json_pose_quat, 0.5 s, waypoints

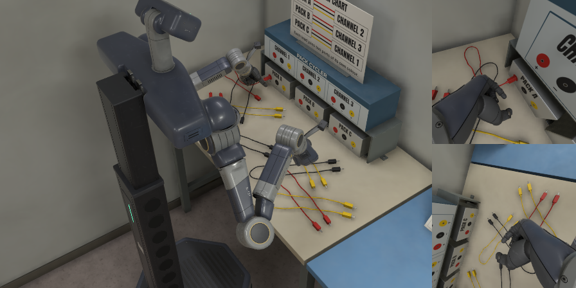R 419 -212 1033, 52 74 -43, 19 -60 -78, 13, tips 15 27 124, 15 66 125, 6 44 75, -10 40 66, -22 39 60. L 585 276 927, 50 -41 -76, -22 -91 34, 13, tips 15 -27 124, 15 -67 126, 7 -43 74, -10 -40 66, -21 -39 60. Base. Camera -449 -1173 2266, 34 64 -69, 85 -53 -6
{"right": {"position": [0.419, -0.212, 1.033], "rotation": [0.448, -0.846, 0.039, -0.287], "gripper": 0.013, "thumb": [0.015, 0.027, 0.124], "index": [0.015, 0.066, 0.125], "middle": [0.006, 0.044, 0.075], "ring": [-0.010, 0.040, 0.066], "little": [-0.022, 0.039, 0.060]}, "left": {"position": [0.585, 0.276, 0.927], "rotation": [0.199, 0.938, -0.056, 0.279], "gripper": 0.013, "thumb": [0.015, -0.027, 0.124], "index": [0.015, -0.067, 0.126], "middle": [0.007, -0.043, 0.074], "ring": [-0.010, -0.040, 0.066], "little": [-0.021, -0.039, 0.060]}, "base": [0.000, 0.000, 0.000]}

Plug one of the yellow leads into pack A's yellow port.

{"right": {"thumb": [0.015, 0.026, 0.124], "index": [0.014, 0.067, 0.125], "little": [-0.021, 0.039, 0.060]}, "left": {"position": [0.530, 0.163, 0.915], "rotation": [0.130, 0.885, -0.349, 0.279], "index": [0.014, -0.068, 0.125], "middle": [0.007, -0.043, 0.073], "ring": [-0.010, -0.040, 0.065], "little": [-0.022, -0.039, 0.059]}}
